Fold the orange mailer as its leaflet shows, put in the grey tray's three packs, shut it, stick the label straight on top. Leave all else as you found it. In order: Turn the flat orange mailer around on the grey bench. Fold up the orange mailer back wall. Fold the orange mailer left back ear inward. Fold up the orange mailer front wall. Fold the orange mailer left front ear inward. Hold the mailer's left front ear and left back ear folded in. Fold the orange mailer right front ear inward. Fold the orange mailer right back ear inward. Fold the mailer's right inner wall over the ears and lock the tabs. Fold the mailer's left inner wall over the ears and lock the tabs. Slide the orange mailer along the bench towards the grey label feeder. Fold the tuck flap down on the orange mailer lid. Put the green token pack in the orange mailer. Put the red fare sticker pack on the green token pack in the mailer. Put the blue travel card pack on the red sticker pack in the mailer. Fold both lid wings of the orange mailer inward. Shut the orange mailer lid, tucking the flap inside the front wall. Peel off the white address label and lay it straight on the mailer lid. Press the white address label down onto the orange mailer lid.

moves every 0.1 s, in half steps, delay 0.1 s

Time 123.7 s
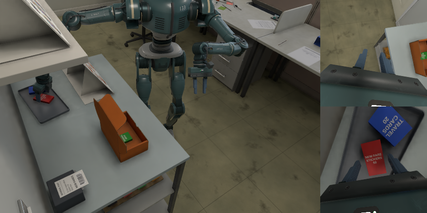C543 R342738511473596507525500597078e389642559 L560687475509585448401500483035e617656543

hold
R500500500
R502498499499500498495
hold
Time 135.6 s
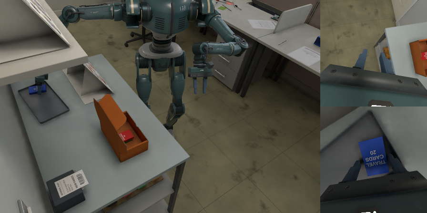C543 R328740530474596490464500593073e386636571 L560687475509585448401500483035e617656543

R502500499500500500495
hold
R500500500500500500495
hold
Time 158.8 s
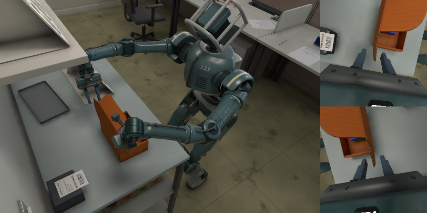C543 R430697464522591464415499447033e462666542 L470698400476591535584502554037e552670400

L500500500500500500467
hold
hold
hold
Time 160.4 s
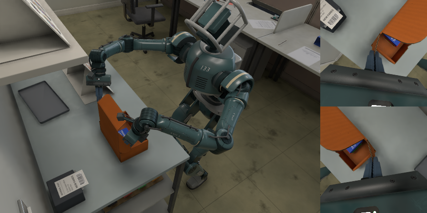C543 R436697465500590457400499499002e460668557 L474698404461590518544501590002e565675392

R513500499500538500500 L505500515501462498500
R514500497500538500500 L503500514501462498500
R514500497498538499500 L503502514501460498500
R513500494499538497500 L503500514501460498500
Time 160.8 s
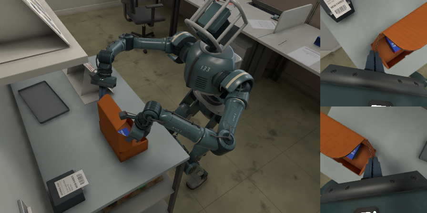C543 R439697465488590459404499526002e460667559 L474698407457590507518501598002e567675391

R513500494501538498500 L501500513501462498500
R511500493500540500500 L499500513501462498500
R511500493500540500500 L499500513501462498500
R513500494497538501500 L500502514500462500500
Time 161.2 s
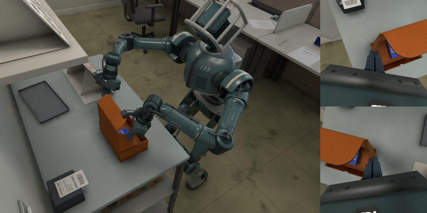C543 R442697463478591464414500552002e460665557 L475698410457590495491501600002e565675392

R515502495495536504500 L504502517500462504500
R518504495493538507500e501490491 L505504518497462508500
R518504495492538509500 L505506518496462510500
R520506498490536512500 L507508519497464512500e492502505
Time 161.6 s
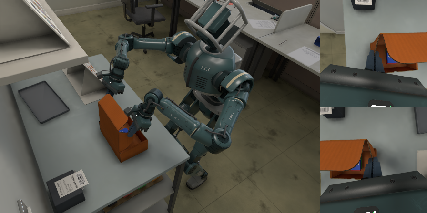C543 R445698462466589469431499573002e460664554 L475699414456588482465501594002e563675393

R522510502485532516500 L512512519494468517500e499506502
R524512503483528520500 L514514519493470522500
R522514502482528522500 L514516519492472523500
R520518506481524523500 L515520517491476525500
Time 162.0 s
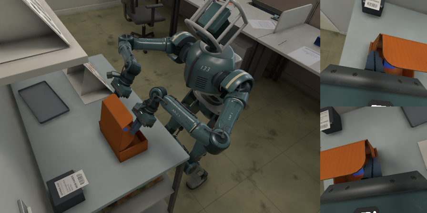C543 R450700462449580469448501586002e460665553 L477701418449580467445500583002e563677394

R521522511478514527500 L519524515488486530500
R522526514478506531500 L522528514485494531500
R521528516480502532500 L524530511482498531500
R516530515481498533500 L522532509482502529500
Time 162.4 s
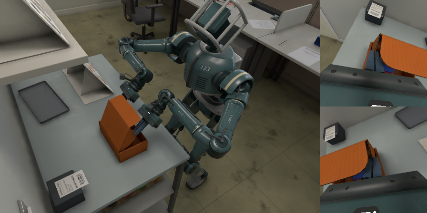C543 R455705464433564462455505589002e460669553 L481705422437563455439496579002e565683393

R514530516485494535500e502528511 L522532507480506528500e536528492
R512530515486494534500e502526508 L518532505478506527500e532526494
R510528514489494533500 L517530503478506524500
R507526511489494529500 L513528501480506520500
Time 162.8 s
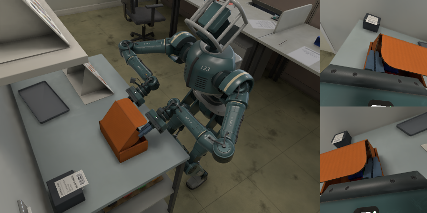C543 R458711467422541453450504586002e461676556 L485711423424540449443497582002e572689392

R505524510491496525500 L512526500484506518500
R503518507494498517500 L507520500490504512500
hold
L501504498
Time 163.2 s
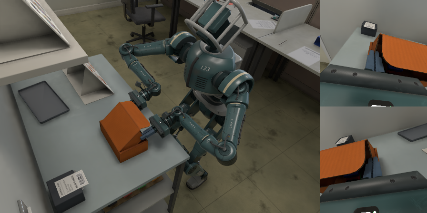C543 R459715469419527448446500584002e461681557 L487716424418526449447500585002e576694392

hold
hold
L501502498500498500524
hold
R498500499499500502500
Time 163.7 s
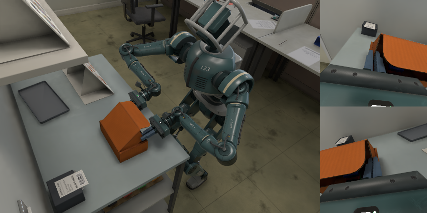C543 R459715469419527448447500585002e461681557 L487716424418526448446500584010e576695392

hold
R500500500
L500500500
L504498500498502499500
L513496506
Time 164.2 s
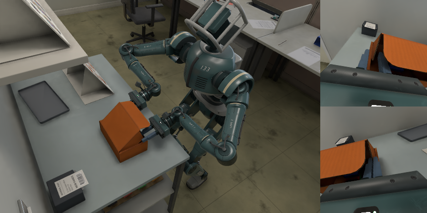C543 R459715469419526448446500584002e461681557 L487716424418526448446500584026e576695392

L525492513497502498500
L537488521498500499500e504498498
L541484507504498493474
L536480478512498484500
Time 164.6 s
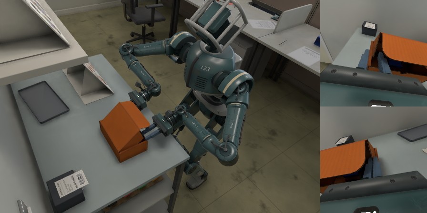C543 R459715469419526448446500584002e461681557 L492714426418526449447502585026e578695392

L524464463519498474500
L512438474521498471500
L497424505518506471500e480432490
L481430538514516474500e455438500
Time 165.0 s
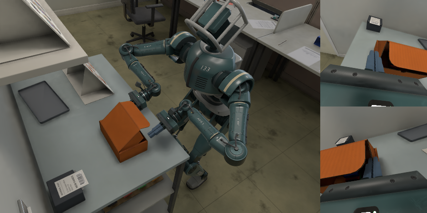C543 R459715469419526448446500584002e462681557 L497706421424544451446500584000e583686388

L468452565510526480500
L460482586505532489500
L457504591502536497500
L455520590500536500500e453510522
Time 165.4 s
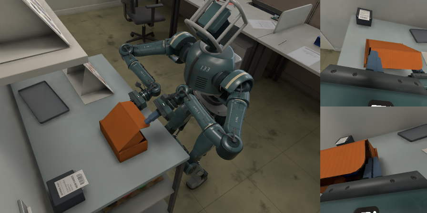C543 R459715469419526448446500584002e461682557 L491696433425557467460500592000e572678389

L461528573500528500500
L473534549
R500500500499500502524 L485530524
L495516508
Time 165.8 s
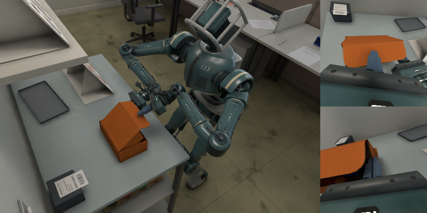C543 R459715469419527448446500584002e462681557 L483701448420558482478500598000e564681394

hold
R500500500
L500500500
hold
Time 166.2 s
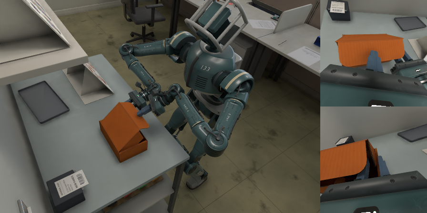C543 R459715469418526448446500584026e462681557 L482703449420558482478500598000e563682394

R503498502
R507496507503498502500
R519492515503496502500
R533488523e501498503
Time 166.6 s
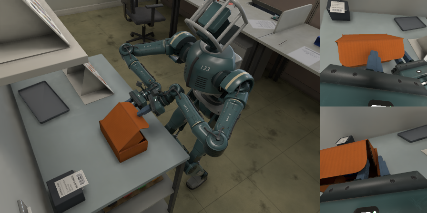C543 R460715470419526448446498584026e462681557 L482703449420558482478500598000e563682394

R525486532504502490488e498488515
R493482541509504478500e496466547
R466472535516504470500
R461458520519502467500
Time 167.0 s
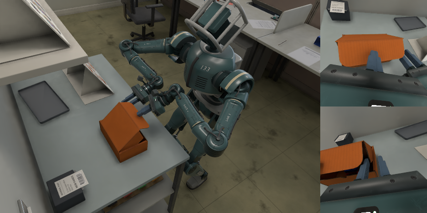C543 R462711477421536450446500584026e461678562 L482703449420558482478500598000e563682394

R461444499520500468500
R457436478520500468500
R455442459521500466516
R458458443521500466500
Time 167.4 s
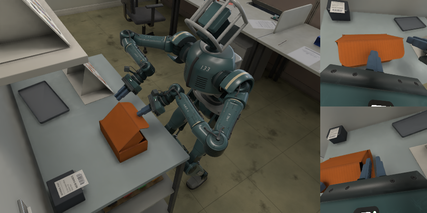C543 R453700475432560457446500584014e461666569 L482703449420558482478500598000e563682394

R465482428520500465540e499468423
R471506418520500465540e502478407
R482524413520500468540
R494536409520500468540
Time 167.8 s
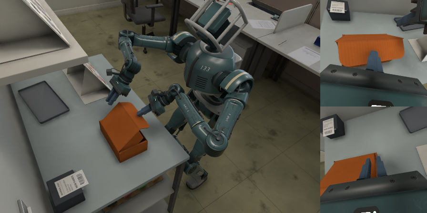C543 R446697460450580468446500584021e461659555 L482703449420558482478500598000e563682394

R507546410520500468540
R517550416519500470536
R526550429517500473500
R528550444518502476500
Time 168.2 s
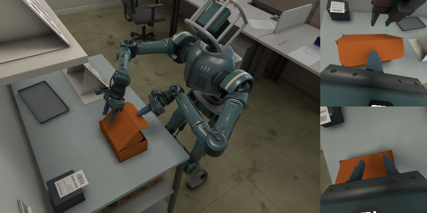C543 R449706442470593480446501584057e466661531 L482703449420558482478500598000e563682394

R525546461518502476500
R520540480518500471500
R513528491515500476500
R506516499507500488500
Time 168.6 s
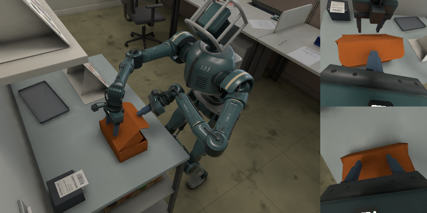C543 R454714435489599493446500584070e474665514 L482703449420558482478500598000e563682394

hold
hold
hold
R499504502 L497522501
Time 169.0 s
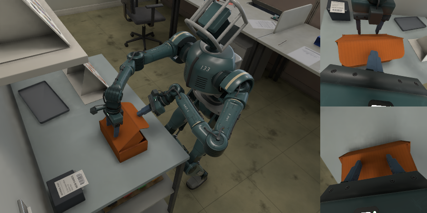C543 R454716434491599494446500584070e476666511 L482703449420558482478500598000e563682394

R500508504 L493542500
R502510504 L486546496
R502510504 L480534490
R503508502 L476522485
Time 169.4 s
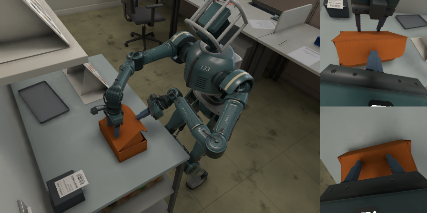C543 R454717435491599494446500584070e475667512 L480711448420558482478500598000e564686395

R503510502 L475516484e501498498
R505514503 L483520489
R507520504 L493528496
R507522504 L498534499
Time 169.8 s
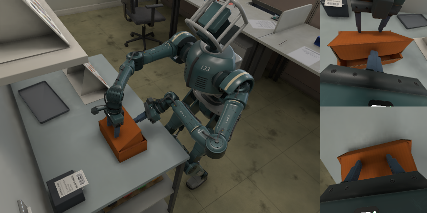C543 R455717435490599494446500584070e475667512 L478714447420558482479500598000e564687395

R507524504 L498536499
R507526504 L500534500
R507524504 L502530501
R505522503 L507514504
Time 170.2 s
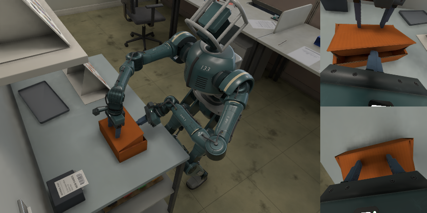C543 R456719436490599494446500584070e474668513 L479721447421558482479500598000e565691396

L515496510
R503522502 L525480516
R503530502e499508502 L534468514e500486496
R503532502 L542456493e523476479
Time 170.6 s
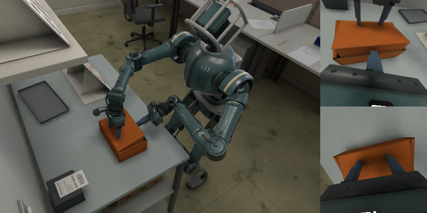C543 R456721436491599494446500584070e474669514 L483720450420558482478500598000e566692396

R502524501 L548450469e547468466
R502520501 L546452458e556462464
R502522501 L538462462
L519478477500500500500
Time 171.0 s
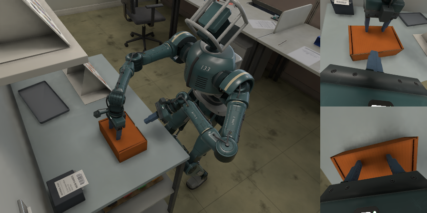C543 R456723436491599494446501584070e474670514 L492710444420558482478500598000e573686391

hold
L498500499
hold
R502520501 L497498498500500500540
R502508501 L493488496500500500540
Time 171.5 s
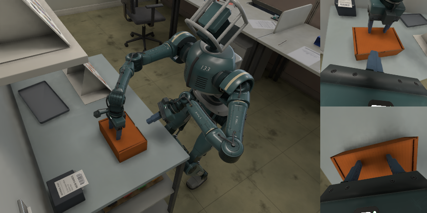C543 R456723436491599494446501584070e474670514 L494708443420558482479500598000e577684389

R501494503 L487480494500500500540
R498472511501492498500 L471492489494502498540
R492452521500484500500 L456514484487506499535
R480454535498474499500 L447534476478512498500
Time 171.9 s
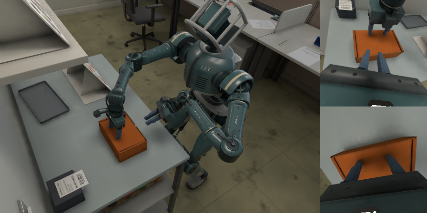C543 R456721437492599494445500583070e473669515 L491706441420557482479501598026e576682389

R471466546499468497460 L445544470469516497500
R466478550500464496460 L444538465464516496500e486496503
R466486550499464497461 L444530458464516496500e487488501
R467492548499468497500 L449516446464516496500e494480498
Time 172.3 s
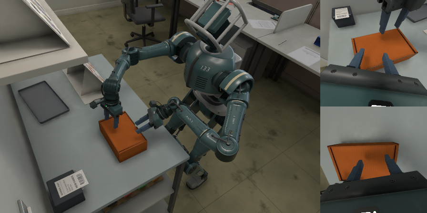C543 R451713445495600492428502569057e468666524 L480713435420555479489522597052e573683390

R469494542499472497500 L455506441464518496500
R474494533501482498500 L458492436464518496500
R481496526 L461488435464516496500
R490496515500498500500 L462484433466516497500
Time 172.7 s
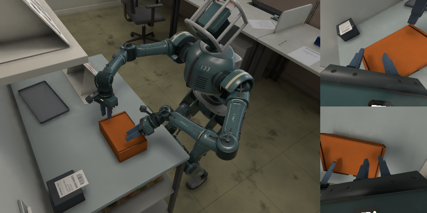C543 R444712455498600490416503554027e464666533 L469714421418551475503549587052e573678389

Re498492506 L462484433466516497500e504488498
R500500500 L463486434464516496500e499472497
L463490434464518496500e493468500
L462490433464518496500e496470500
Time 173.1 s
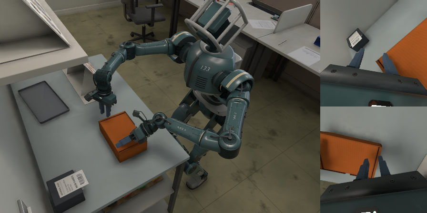C543 R443711456498599490415504553027e464665534 L462712409416547472513566574052e573674389

L462494433464516496500
L462500433464516496500
L460502432464516496500
L459508434466516497500
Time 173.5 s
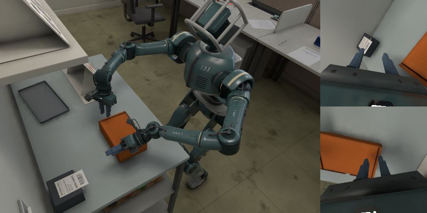C543 R443711456498600490415504553027e464665534 L454711395414542472523582552052e571670389

L457512440466516497500
L459520453469514497500
L460524465475512498500
L466528479487508499500
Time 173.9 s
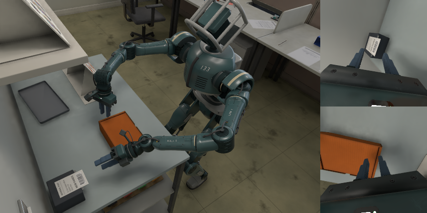C543 R443711456498600490415503553027e464665534 L445713382412537472530591527052e565670391

L473526487496502500500
L484516495
L494508498
hold
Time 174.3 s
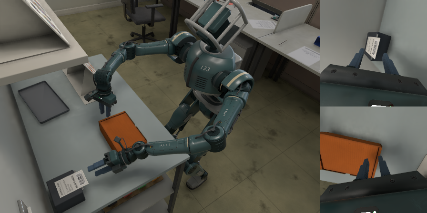C543 R443711456498600490415503553027e464665534 L440718379411536473532593520052e560674395

hold
L485504498
L472510492
L466516490
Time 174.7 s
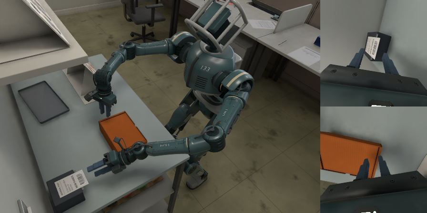C543 R443711456498600490415503553027e464665534 L439718379411536473531593521052e559674396

L469516490
L472512492
L478508493
L488504497
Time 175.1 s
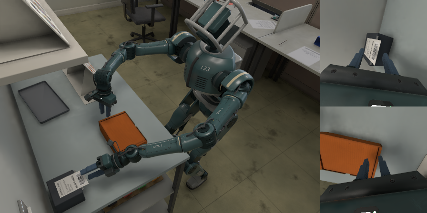C543 R443711456498600490415503553027e464665534 L432721377411536473531593520052e551677401

hold
hold
L501500498500500500460
L500500500500500500460
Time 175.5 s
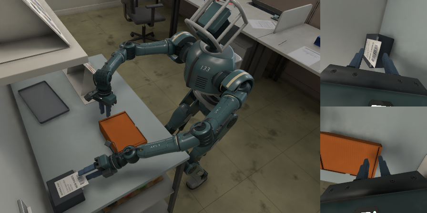C543 R443711456498600490415503553027e464665534 L430722376411536473531593520052e549677403

L500500500500500500460
L500500500500500500460
L500500500500500500467
hold
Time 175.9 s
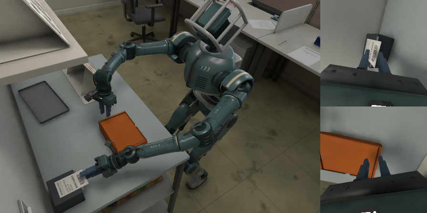C543 R443711456498600490415504553027e464665534 L430722376411536473531593520015e549677403

hold
hold
L502494501
L507458507
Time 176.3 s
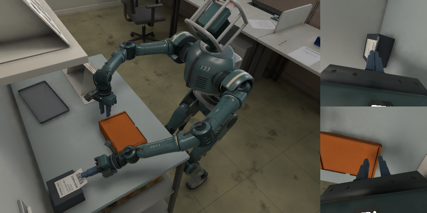C543 R443711456498600490415504553027e464665534 L430721376411536473531593520000e549677403

L516416515
L530402538e537410471
L540422561
L545456583
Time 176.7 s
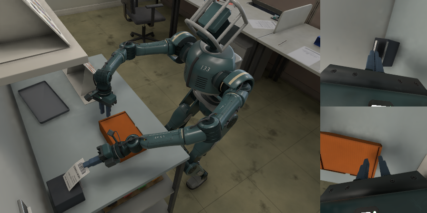C543 R443711456498600490415504553027e464665534 L434706382411536473531593520000e554665398

L548480597
L550496605
L551498603e514494492
L550500605500502500500e507492497
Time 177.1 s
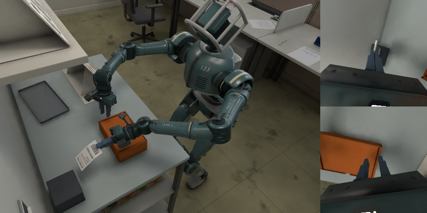C543 R443711456498600490415504553027e464665534 L444702402411536472531593521000e561660394

L548500604e496498502
L550502605e489498507
L550502605
L551500603
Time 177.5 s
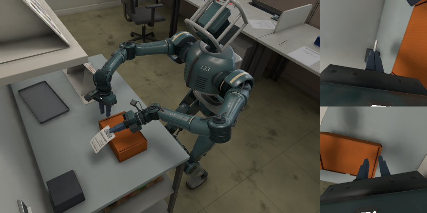C543 R443711456498600490415504553027e464665534 L455702423411536473531593521000e561659394

L549502602
L544506592
L538512578e462504526
L526526552
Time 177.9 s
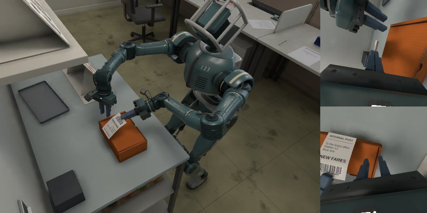C543 R443711456498600490415504553027e464665534 L464702443411536473531593521000e555660398

L515536528
L507530511
hold
hold
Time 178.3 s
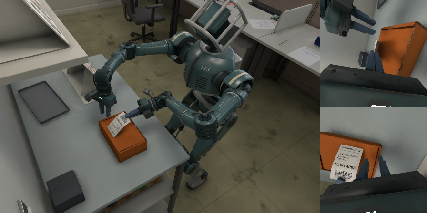C543 R443711456498600490415503553027e464665534 L468708449411536473531593521000e550663401

hold
R511502483 L505516503500498500500
R521504463 L510534506
R531508447 L511546509500498500500
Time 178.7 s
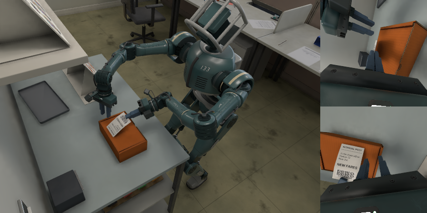C543 R445711454498599490415504553027e464666533 L468710450411536473531593521000e550664401

R536512440 L510544506
R534522443 L508540505500498500500
R527534453 L505532503e493518507
R514544474 L502518501e495502504
